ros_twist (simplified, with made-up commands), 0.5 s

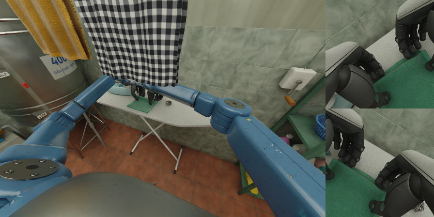R 789 393 911, 1 18 -98, 100 6 2, 45, tips 21 34 176, 30 100 178, 6 100 178, -18 101 173, -39 103 155. L 799 516 910, -2 -18 -98, -98 22 -2, 44, tips 21 -34 176, 30 -100 178, 6 -99 178, -18 -101 172, -39 -103 155. Camera 139 38 1465, 70 28 -66, 37 -93 0

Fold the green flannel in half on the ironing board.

right_twist: {linear: {x: -0.085, y: 0.004, z: -0.001}, angular: {x: 0.00, y: 0.00, z: 0.01}}
right_gripper: {position: 0.045}
right_thumb: {thumb_x: 0.000, thumb_y: 0.000, thumb_z: 0.000}
right_index: {index_x: 0.000, index_y: 0.000, index_z: 0.000}
right_middle: {middle_x: 0.000, middle_y: 0.000, middle_z: 0.000}
right_ring: {ring_x: 0.000, ring_y: 0.000, ring_z: 0.000}
right_little: {little_x: 0.000, little_y: 0.000, little_z: 0.000}
left_twist: {linear: {x: -0.085, y: 0.002, z: -0.001}, angular: {x: 0.00, y: 0.00, z: 0.00}}
left_gripper: {position: 0.044}
left_thumb: {thumb_x: 0.000, thumb_y: 0.000, thumb_z: 0.000}
left_index: {index_x: 0.000, index_y: 0.000, index_z: 0.000}
left_middle: {middle_x: 0.000, middle_y: 0.000, middle_z: 0.000}
left_ring: {ring_x: 0.000, ring_y: 0.000, ring_z: 0.000}
left_little: {little_x: 0.000, little_y: 0.000, little_z: 0.000}
